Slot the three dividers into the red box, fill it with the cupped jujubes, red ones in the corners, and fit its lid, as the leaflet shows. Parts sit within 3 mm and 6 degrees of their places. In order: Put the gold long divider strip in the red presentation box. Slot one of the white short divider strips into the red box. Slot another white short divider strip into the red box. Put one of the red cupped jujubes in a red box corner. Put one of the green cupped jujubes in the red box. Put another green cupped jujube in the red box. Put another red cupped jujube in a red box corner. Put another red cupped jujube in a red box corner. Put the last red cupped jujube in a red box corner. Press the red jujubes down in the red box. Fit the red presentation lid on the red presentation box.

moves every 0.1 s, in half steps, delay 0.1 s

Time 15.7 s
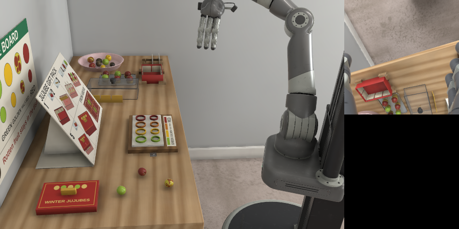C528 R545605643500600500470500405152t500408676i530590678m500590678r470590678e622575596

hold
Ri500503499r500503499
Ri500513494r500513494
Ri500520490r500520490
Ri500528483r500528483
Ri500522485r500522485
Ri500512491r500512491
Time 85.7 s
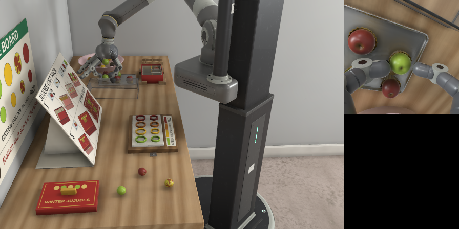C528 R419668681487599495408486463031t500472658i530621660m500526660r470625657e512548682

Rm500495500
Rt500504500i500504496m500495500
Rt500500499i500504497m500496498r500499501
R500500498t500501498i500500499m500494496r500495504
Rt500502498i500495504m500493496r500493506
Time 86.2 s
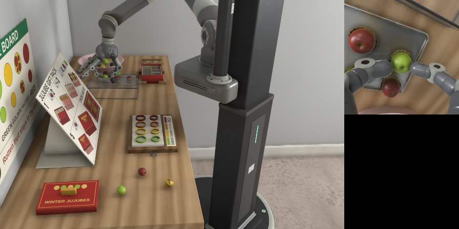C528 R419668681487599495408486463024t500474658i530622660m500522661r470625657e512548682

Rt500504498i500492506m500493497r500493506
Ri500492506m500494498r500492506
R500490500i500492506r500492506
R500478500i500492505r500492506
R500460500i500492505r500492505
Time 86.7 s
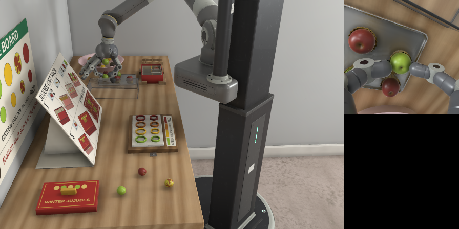C528 R419667681487599495408486463024t500474658i530611668m500521660r470613667e512548682

R500450500i500492505r500492505
R502454502i500492505e516482495
R500466502r500494503
R500482500
Ri500499500r500495502
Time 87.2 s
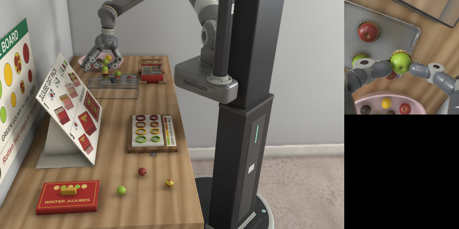C528 R419656681487599495408486463024t500474658i530600675m500521660r470602673e515543680

Rr500495502
Ri500499500r500495502
R502500500i500497501r500496502
R508496502500496500500
R518492505500490500500i500497501
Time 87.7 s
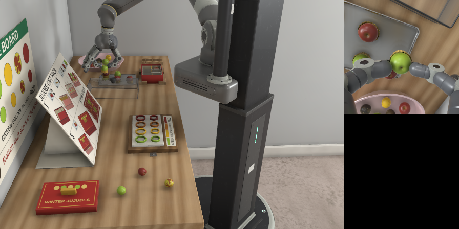C528 R419655681487599495409486462024t500474658i530597676m500521660r470595676e516542680

R526490509500486500500
R528492509500484498500
R520494505500488498500
R512496501500492500500
R516494503500490500500
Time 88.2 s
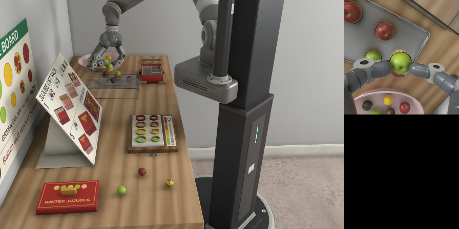C528 R425654683488599493413487452024t500474658i530595676m500521660r470595676e520540681

R528490507500484498500
R543488512502476498500
R555486515502470498500
R563488517502466498500
R565490517502464498500e552490506
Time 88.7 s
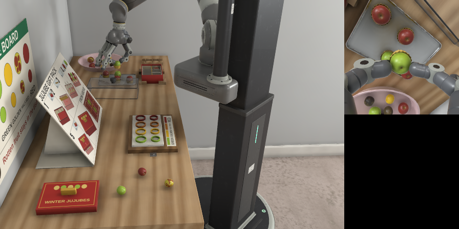C528 R436651685491599493426488434024t500474658i530595676m500521660r470595676e528537681

R565492517502464498500e552494506
R565494517502464496500
R567498517502464496500
R565500517502464498500
R567502517502466498500
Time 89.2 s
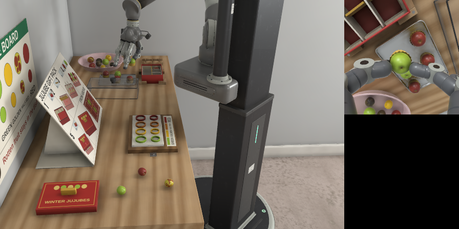C528 R456649690495600492456491410024t500474658i530595676m500521660r470595676e545534681

R567504517502466498500
R565508519502464498500
R565510519502464498500e546502498
R565514515502464498500
R563516515502466500500
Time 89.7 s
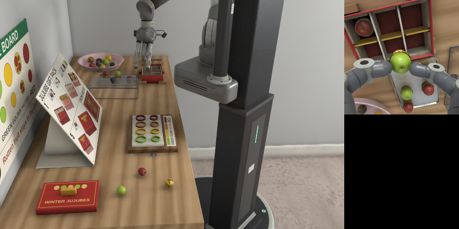C528 R473651695499600493486493401024t500474658i530595676m500521660r470595676e556532680

R553522512502470500500
R543530510502476498500
R522540507502486498500
R508544502
R500538498
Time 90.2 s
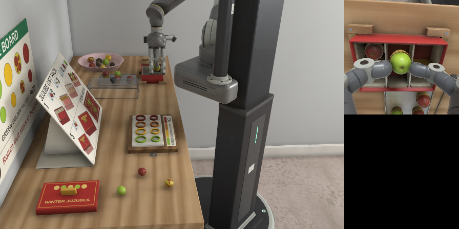C528 R484660697500600495508495400024t500474658i530595676m500521660r470595676e563534680

R500526496m500496499
R500512498t500501500m500499500
Rt500499500m500501500
R502500500t500497500m500502499
Rt500498500i500507497m500503500r500507497e508506504
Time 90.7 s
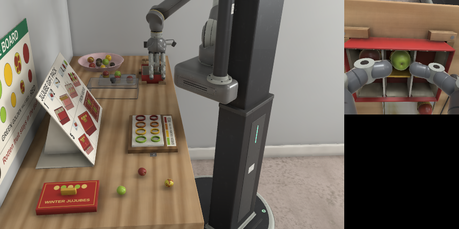C528 R484664697501600495508495400024t500474658i530595676m500522660r470595676e561537682

Rt500499500i500518490r500517491
Ri500520489r500523486
Rt500501500i500518488m500501500r500520486
Ri500513490
Ri500505495r500508494
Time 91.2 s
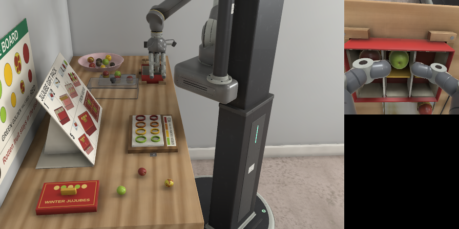C528 R484664697501600495507495400028t500473658i530617664m500524660r470618662e562538683

Ri500508493
R498496500i500505496r500503497
R498484500i500508493
R496470500500502500500t500498500i500504497m500502500
R486462499498510500500
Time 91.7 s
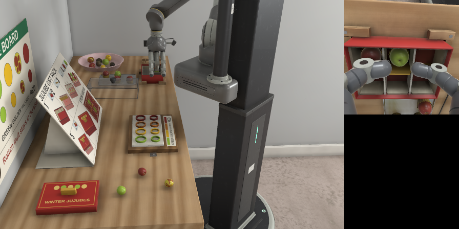C528 R484662697501600495507495400028t500473658i530624658m500525660r470624657e562537682

R474464497498518500500
R470476497498518500500
R476484499498514500500
R486492499500510500500
R488496499500506500500
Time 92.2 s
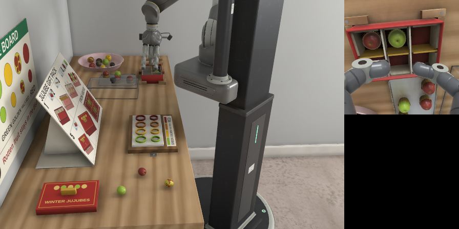C528 R478655697500600493493493400032t500471658i530624657m500526660r470624657e560534681

R482494499500510500500
R474490499498518500500
R460486498498524502500
R448484496498530502500
R444486497498532500500
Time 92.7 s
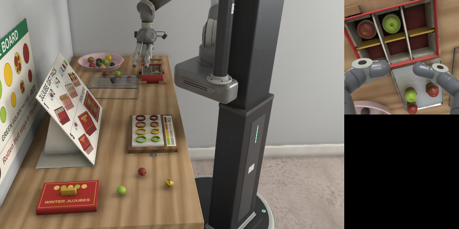C528 R468652696498600493474492404032t500471658i530624657m500526660r470624657e553534681

R442490495496534500500e464512510
R440494495496534502500
R440496497498534502500
R440500497498534502500
R442504495498532502500
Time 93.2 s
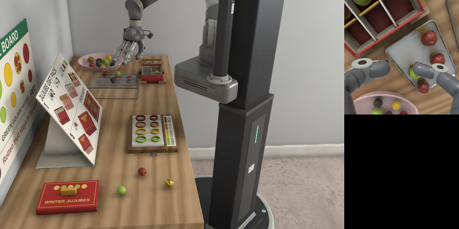C528 R453650695495599491447490416032t500471658i530624657m500526660r470624657e544536683

R446506497498530502500
R452508496498528504500
R464508498500520504500
R478506499500514502500
R486502499500508502500
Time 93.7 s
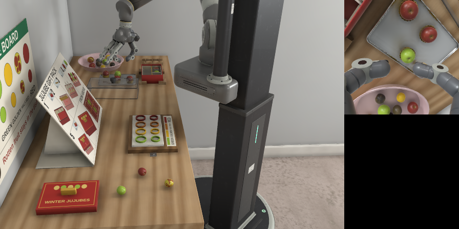C528 R440652694491599491428487432032t500471658i530624657m500526660r470624657e534539684

R488502499500506502500
R482506499500512500500e488512505
R474510497498516500500e482516505
R472510497498514502500
R480508497500512502500
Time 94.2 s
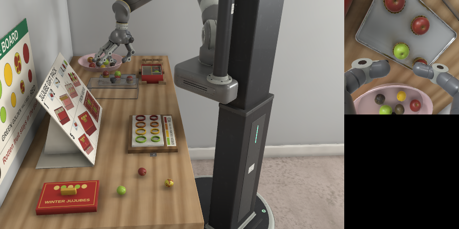C528 R434654694489599491420486442032t500471658i530624657m500526660r470624657e529542684

R490504498
hold
hold
R502498502
R502502502
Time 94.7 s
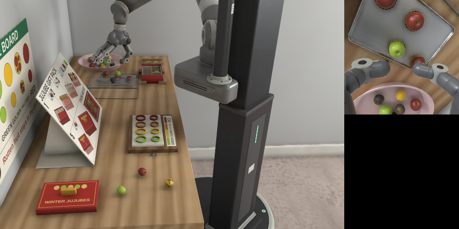C528 R433655694488599492418486444032t500471658i530624657m500526660r470624657e528543684

R500518500
R500534498
R498546498
R500552498
R500544500
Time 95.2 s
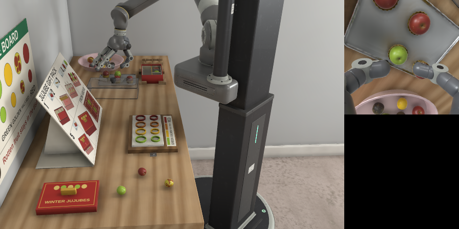C528 R433663694488599492418486444032t500471658i530624657m500526660r470624657e527546686

R500530500
R502514500
hold
hold
Rt500505500m500495500
Rt500506500
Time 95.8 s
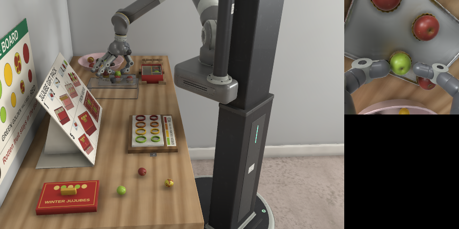C528 R433668694488599492418486444032t500471658i530624657m500526660r470624657e525549687

Rm500495500
Rt500500499m500498500
Ri500499501m500496498r500499501
Rt500502498i500493506m500493497r500496504
Rm500494497r500493506
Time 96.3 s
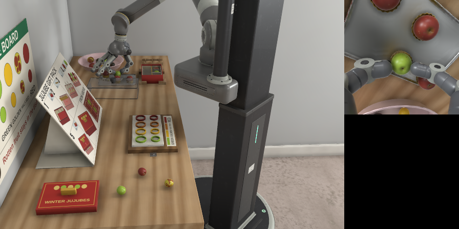C528 R433668694488599492418486444025t500474658i530624657m500522660r470624657e525549687

Rt500504498i500492506m500494497r500492506
R500498500i500492506m500494497r500492506
R500490500i500492506r500492506e504500502
R500478500i500492505r500492505e508492500
R500462500i500492505r500492505e510482494
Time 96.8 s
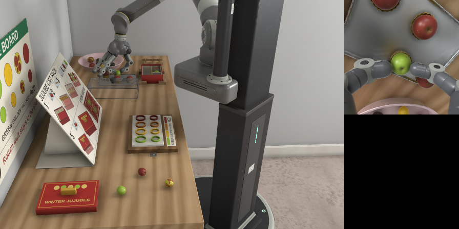C528 R433667694488599492418486444024t500474658i530612667m500522660r470612666e525549687

R500450500i500492505r500492505
R500454502i500492505r500492505
R502466500i500492505r500492505
R498480500i500494503r500491504
hold
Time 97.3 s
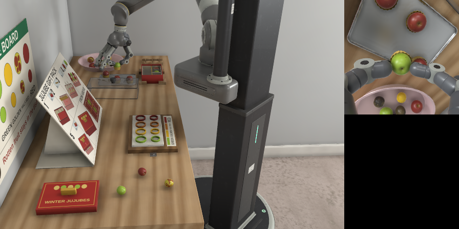C528 R433656694488599492418486444024t500474658i530600675m500522660r470600674e528543685

R500500500
Ri500498501r500499501
hold
hold
R514492501500498500500
R530484503502494498500
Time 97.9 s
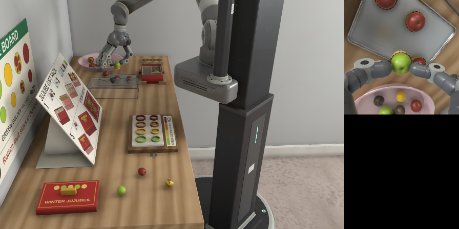C528 R433656694488599492418486444024t500474658i530596676m500522660r470595676e528543685

R556476505504490496500
R576476506502484496500
R593482510502482496500e570470491
R601492509504482494500e572472489
R594504508504482494500
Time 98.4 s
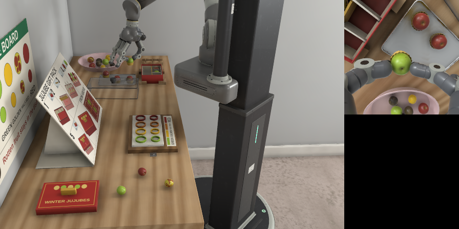C528 R453650696492600494426490433024t500474658i530596676m500522660r470595676e541535682

R578512504504484496500
R556514503502488496500
R534512504502492496500
R522514503
R516520501500498498500
